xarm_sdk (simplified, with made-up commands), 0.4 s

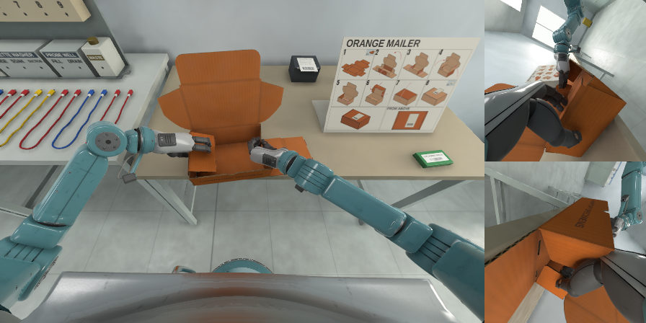R 526 -51 56, 93 4 -36, -4 100 0, 0, tips 15 39 123, 21 51 124, 6 51 124. L 472 151 68, 40 -21 -89, -12 95 -28, 57, tips 15 -13 124, 21 -87 125, 4 -83 125. Base. Head 1 57. Camera 155 2 501, 55 1 -84, 2 -100 0
right.set_servo_cartesian([525.6, -50.7, 55.6, -179.7, 69.1, -177.5])
right.set_gripper_position(0)
right.move_thumb(15.5, 39.4, 123.5)
right.move_index(20.7, 50.5, 124.5)
right.move_middle(5.8, 51.1, 124.5)
left.set_servo_cartesian([471.9, 150.8, 68.1, -162.8, 20.8, -166.3])
left.set_gripper_position(503)
left.move_thumb(15.3, -13.2, 124.2)
left.move_index(21.2, -86.8, 124.6)
left.move_middle(4.2, -83.2, 125.5)
base.move(0.0, 0.0, 0.0)
head.move(1.0, 56.8)

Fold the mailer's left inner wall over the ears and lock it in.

right.set_servo_cartesian([528.7, -54.4, 42.1, -180.5, 72.1, -178.3])
right.move_thumb(21.2, 76.4, 101.6)
right.move_index(18.8, 26.8, 110.6)
right.move_middle(4.9, 39.8, 117.3)
left.set_servo_cartesian([483.3, 152.5, 47.5, -174.2, 29.1, -169.1])
left.set_gripper_position(467)
left.move_thumb(15.3, -18.5, 124.3)
left.move_index(21.0, -87.6, 125.3)
left.move_middle(4.2, -84.2, 125.5)
